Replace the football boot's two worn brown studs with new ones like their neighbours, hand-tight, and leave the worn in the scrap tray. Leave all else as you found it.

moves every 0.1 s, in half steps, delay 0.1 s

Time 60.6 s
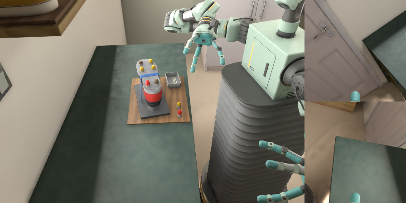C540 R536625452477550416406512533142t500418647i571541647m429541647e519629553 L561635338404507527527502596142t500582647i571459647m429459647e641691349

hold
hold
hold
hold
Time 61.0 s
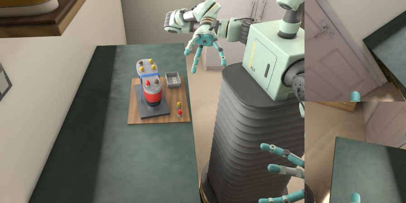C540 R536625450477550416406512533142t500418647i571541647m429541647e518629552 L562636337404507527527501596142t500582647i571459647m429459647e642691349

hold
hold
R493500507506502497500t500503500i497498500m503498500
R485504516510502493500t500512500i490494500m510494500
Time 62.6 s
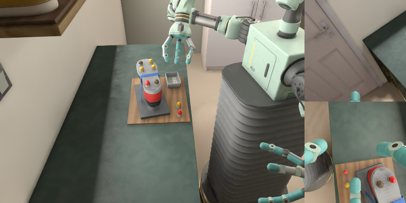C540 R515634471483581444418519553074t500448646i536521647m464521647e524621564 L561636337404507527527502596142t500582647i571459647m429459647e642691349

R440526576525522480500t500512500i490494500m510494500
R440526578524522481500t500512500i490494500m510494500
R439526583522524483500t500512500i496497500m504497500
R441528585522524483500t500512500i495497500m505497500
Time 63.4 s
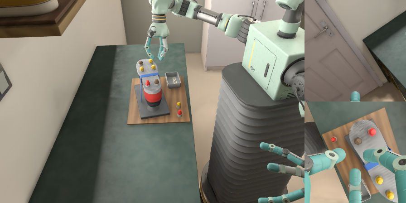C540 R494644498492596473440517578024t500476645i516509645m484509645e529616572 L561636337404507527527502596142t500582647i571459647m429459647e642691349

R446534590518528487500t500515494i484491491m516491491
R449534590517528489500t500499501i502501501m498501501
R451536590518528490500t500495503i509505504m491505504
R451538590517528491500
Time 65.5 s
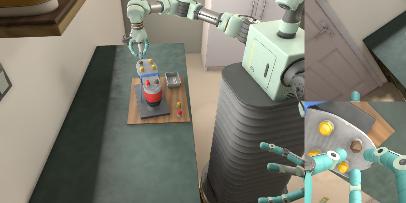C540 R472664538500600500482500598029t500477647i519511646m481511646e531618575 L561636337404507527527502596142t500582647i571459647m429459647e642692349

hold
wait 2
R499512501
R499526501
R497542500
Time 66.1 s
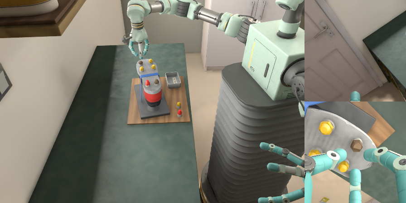C540 R472664538500600500482500598029t500477647i519511646m481511646e531618575 L561636337404507527527502596142t500582647i571459647m429459647e642692349

R497548500
R499546501
R500538503
R501522501
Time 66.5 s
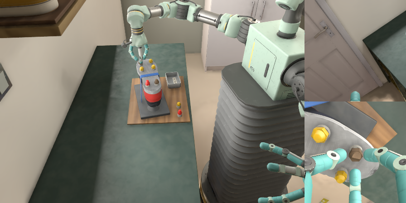C540 R472671538500600500482500598029t500477647i519511646m481511646e531622575 L561636337404507527527502596142t500582647i571459647m429459647e642692349

hold
hold
hold
Rt500505500i497498500m503498500
Ri496498500m504498500
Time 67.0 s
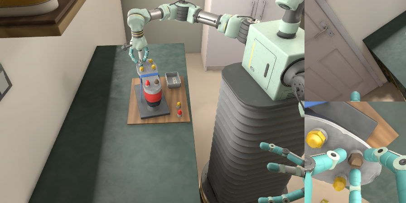C540 R471674538500600500482500598029t500477647i519511646m481511646e531624576 L561636337404507527527502596142t500582647i571459647m429459647e642692349

Rt500505500
R503498503500498500500t500505500i496498500m504498500
Rt500504500i496498500m504498500
R503498503500496500500t500501500i499500500m501500500
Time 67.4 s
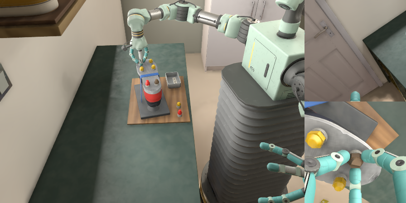C540 R471674538500600500482500598019t500483647i516509646m484509646e531624576 L561636337404507527527502596142t500582647i571459647m429459647e642692349

R501498501500484500500t500508496i491495495m509495495
R501500501500472500500t500515492i482490489m517490489
R501498501500456500500t500518490i479487486m521488486
R503498503499442501500t500518490i479487486m521488486
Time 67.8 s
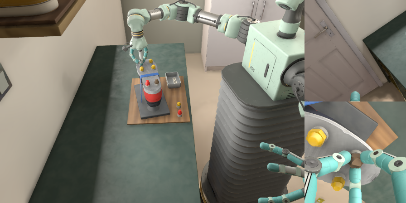C540 R471675538500600500475500597015t500485646i513508646m486507646e531623576 L561636337404507527527502596142t500582647i571459647m429459647e642692349

R503496503499418501500t500516491i483487488m520491488
R503496503500400500500t500518490i482485486m523491486
R503496503500416500500
hold
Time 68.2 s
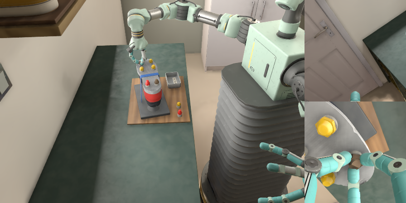C540 R471675538500600500440500580014t500485646i511509645m485505645e531622576 L561636337404507527527502596142t500582647i571459647m429459647e642692349

R503496503
R503496503500494500500t500513493i488489491m517494491
Rt500512494i488489492m516494492
Rm515493492
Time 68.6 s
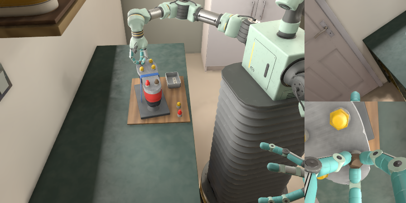C540 R471675538500600500424500564014t500485646i513508645m487507645e531621576 L561636337404507527527502596142t500582647i571459647m429459647e642692349

Ri486490491
Rt500506497i492495496m507496496
R501496501500504500500t500501500i499500500m499500500
R501498501500512500500t500499500i501501500m499501500
R503498500500524500500t500498500i502502500m498501500
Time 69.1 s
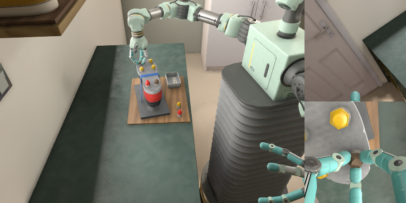C540 R471674538500600500424500564016t500484646i515507646m487508646e531621576 L561636337404507527527502596142t500582647i571459647m429459647e642692349

R503498500500550500500t500497499i503502499m498502499
R503498500500584500500m498501500
R501498501500614500500i501500500
R501498501500632500500t500498501i500501501m498500501e497524497
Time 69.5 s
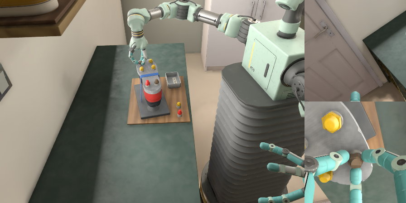C540 R471674538500600500441500580022t500481646i517509645m485510645e531621576 L561636337404507527527502596142t500582647i571459647m429459647e642692349

R503498503500638500500
R504498501500640500500t500499500m499500500
R501498501500640500500
R503498500500640500500i501500500m499501500
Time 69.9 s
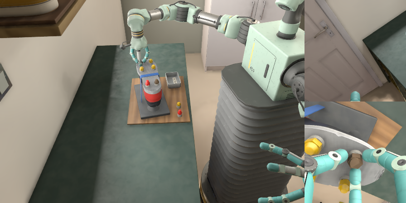C540 R471674538500600500511500599024t500479647i518510646m483510646e531625576 L561636337404507527527502596142t500582647i571459647m429459647e641692348

R501498501500640500500t500499500
R501498501501640501500
R501498501500618500500e493524493
R503498500500576500500i500501500
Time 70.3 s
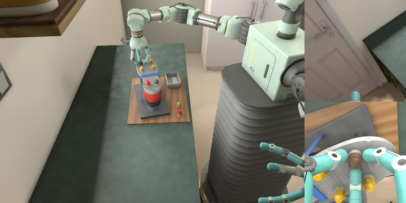C540 R471674538500600500578500563026t500479646i518510646m482511646e530628575 L561636337404507527527502596142t500582647i571459647m429459647e641692348

hold
hold
hold
hold
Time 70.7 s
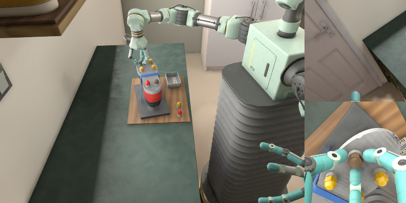C540 R471675538500600500594500534026t500479646i518511646m482511646e530630575 L561636337404507527527502596142t500582647i571459647m429459647e642691349

Rt500504500i497498500m502498500
R503498503500498500500i496497500m503498500
Rt500504500
R503498503500492500500t500504500i496497500m503498500
R501496501500468500500t500504500i496498500m503498500
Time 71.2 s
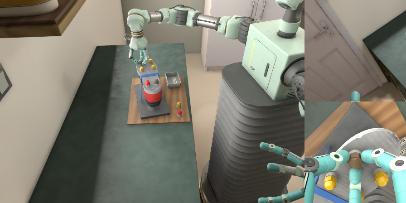C540 R471675538500600500594500535020t500482646i515509647m484509646e530630575 L561636337404507527527502596142t500582647i571459647m429459647e642691349

R501496501500438500500t500499500i499500500m503498501
R503498500500408500500t500502499i497498498m502499499
R503498500500388500500t500507497i492494496m507497496
R501498501499378501500t500510496i489492494m510495494
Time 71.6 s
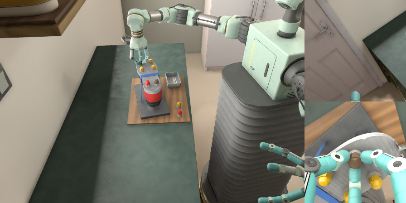C540 R471674538501600500581500558018t500483647i514509647m485508647e530628575 L561636337404507527527502596142t500582647i571459647m429459647e642691349

R501496501499374501500m509496495
R503496503499372501500t500509496i489491493m510495494
R503496503500370500500t500510495i488491492m512494493
R503496503500370500500t500511495i486490492m513493493
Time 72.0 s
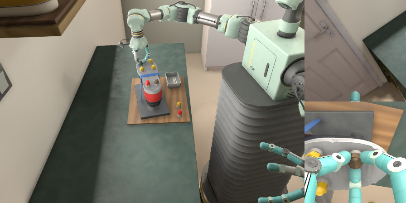C540 R471674538500600500525500597015t500484646i513508647m486508646e531625576 L561636337404507527527502596142t500582647i571459647m429459647e642691349

R503496500500370500500m513494493e497490494
R503496500500370500500
R503496500500370500500
R501496501500370500500
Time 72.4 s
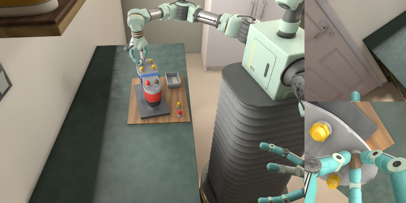C540 R471675538500600500455500589014t500485646i513508647m487508646e531623576 L561636337404507527527502596142t500582647i571459647m429459647e642691349

R501496501500376500500
R501496501500410500500
hold
Rt500507496i491492494m508496496
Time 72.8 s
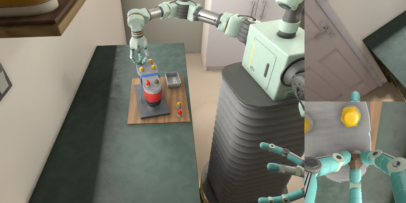C540 R471674538500600500409500541014t500485646i513508647m487508646e531620576 L561636337404507527527502596142t500582647i571459647m429459647e642691349

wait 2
Rt500508497
Rt500504498i495496497m504498498
R504496501500502500500t500501500i500500501m501500500
R504496501500510500500t500499500i501501500m499501500
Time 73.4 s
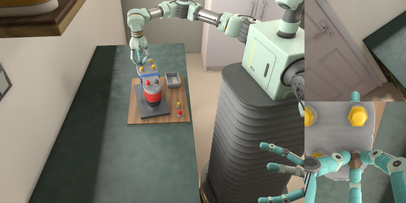C540 R471674538500600500406500534015t500484646i513508646m486507646e531620576 L561636337404507527527502596142t500582647i571459647m429459647e642691349

R504498501500524500500t500497500i502501500m498501500
R503498500500550500500t500496499i503501499m497502499
R501498501500586500500t500497500
R501498501500614500500i503501500
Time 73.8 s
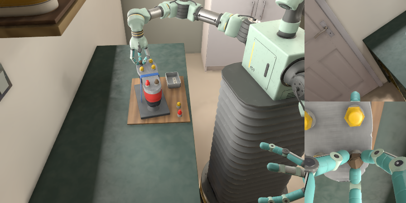C540 R472674538500600500410500544021t500481646i516509647m484509646e531620576 L561636337404507527527502596142t500582647i571459647m429459647e642691349

R501498501500632500500i502501500m499501501
R504500501500638500500m499501501
R503498503500640500500t500499500
R503498503500640500500
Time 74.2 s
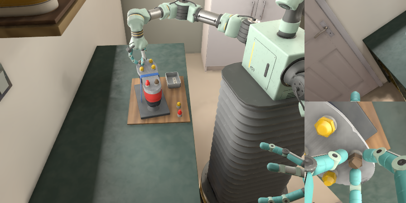C540 R471674538501600500457500590025t500479646i518510646m482510646e531622576 L561636337404507527527502596142t500582647i571459647m429459647e642691349

R501498501501642501500e497526497
R501498501501642501500
R503498500500642500500
R503498500500640500500m499500500
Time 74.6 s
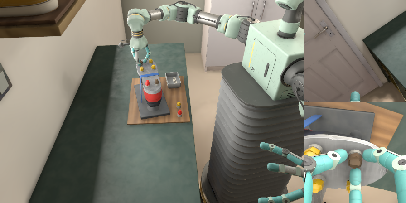C540 R471674538500600500534500594026t500478646i518510646m482511646e530625576 L561636337404507527527502596142t500582647i571459647m429459647e642691349

R503498500500640500500
R503498500500640500500
R501496501500640500500
R501498501500640500500
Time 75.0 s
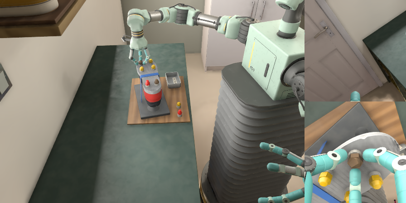C540 R472674538500600500590500543027t500478646i518510646m482511646e530629575 L561636337404507527527502596142t500582647i571459647m429459647e642691349

R501498501500640500500
R504498501500642500500e497510494 Le499498499
R503498500500642500500
R503498503500642500500e497498497 Le499498499
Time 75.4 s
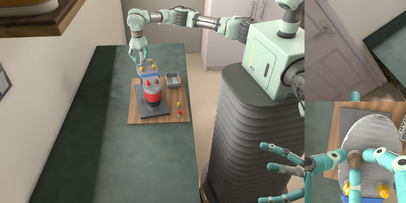C540 R471674538500600500594500467027t500478646i518510646m481511646e530632575 L561636337404507527527502596142t500582647i571459647m429459647e642691349

R501498501500640500500
R501498501500640500500e497498497
R503498500500640500500e497496497 Le500498500
R503498500500640500500
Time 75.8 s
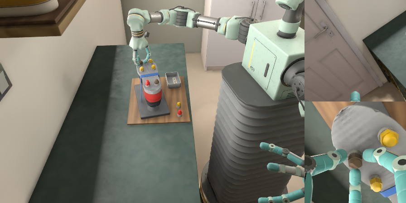C540 R471674538500600500552500414027t500478646i518510646m481511646e530632575 L561636337404507527527502596142t500582647i571459647m429459647e642691349

R503498503500640500500e497500497
R503498503500642500500e499498496 Le500498500
R501496501500642500500
R501496501500618500500e496500496
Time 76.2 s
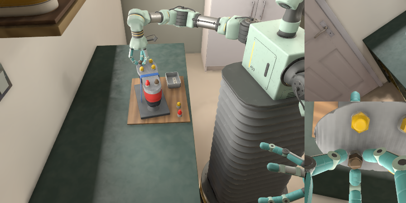C540 R471674538500600500467500406027t500478646i518510646m481511646e530632575 L561636337404507527527502596142t500582647i571459647m429459647e642691349

R503498500500576500500
hold
hold
hold
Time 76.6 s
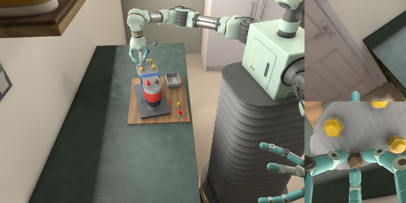C540 R471674538500600500424500435027t500478646i518510646m481511646e530632575 L561636337404507527527502596142t500582647i571459647m429459647e642691349

hold
Rt500504500i497498500m503498500
R503498503500498500500t500505500i496498500
Ri496498500m504498500
R503498503500492500500t500505500i496498500m504498500
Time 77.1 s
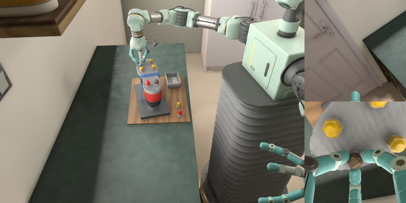C540 R472674538500600500424500435021t500482646i516509646m484509646e530632575 L561636337404507527527502596142t500582647i571459647m429459647e642691349

R501496501500468500500t500505500i496498500m504498500
R501496501500438500500t500501500i499500500m501500500
R501498501500402500500t500504498i494496497m506497497
R501498501500378500500t500508495i489493493m511494493
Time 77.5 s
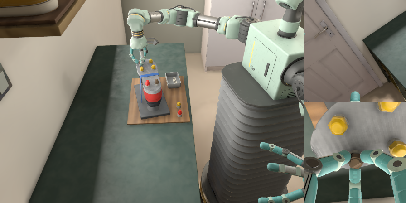C540 R472674538500600500439500421018t500484647i514509647m485509647e530631575 L561636337404507527527502596142t500582647i571459647m429459647e642691349

R501498501500362500500t500511494i486491491m514492492
R501498501500354500500
R501496501500352500500
R501496501500352500500
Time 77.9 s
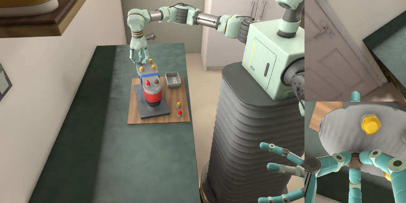C540 R471675538500600500509500400015t500485646i513507646m486508646e530627576 L561636337404507527527502596142t500582647i571459647m429459647e642691349

R503496500500352500500
R503496500500352500500
R503496500500350500500
R503496500499350499500
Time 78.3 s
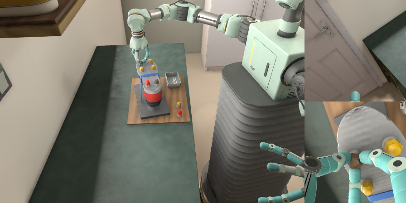C540 R471674538500600500579500439015t500485646i513507646m486508646e531624576 L561636337404507527527502596142t500582647i571459647m429459647e642691349

R503496500499352499500
R503496500500352500500
R504496501500352500500
R504496501500350500500
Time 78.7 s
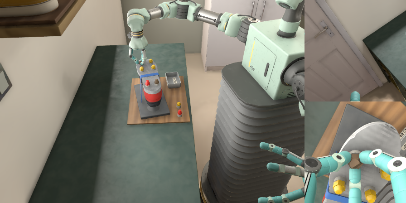C540 R471674538500600500598500518015t500485646i513507646m486508646e531620576 L561636337404507527527502596142t500582647i571459647m429459647e642691349

R504496501500352500500
R503496500500352500500
R503496500499352501500
R504496501500350500500
